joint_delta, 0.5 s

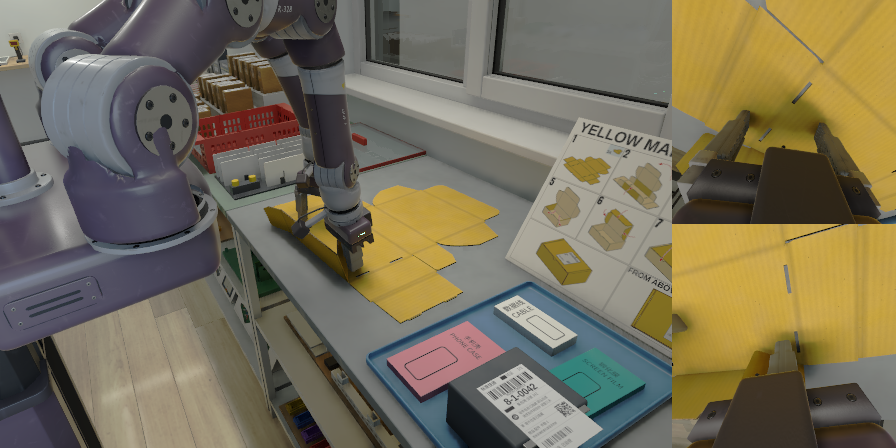R joints -27 57 26 89 -5 -5 33, 429 0 804, 20 11 -97, -2 -99 -11, 0. L joints 3 63 25 71 2 25 20, 475 205 796, -7 -2 -100, 42 -91 -1, 94. Torso joints 791. Base. Camera -6 -657 1323, 45 75 -48, 84 -55 -6

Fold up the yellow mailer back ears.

R592478506482511554387500 L503470498518464519519478 B500500500
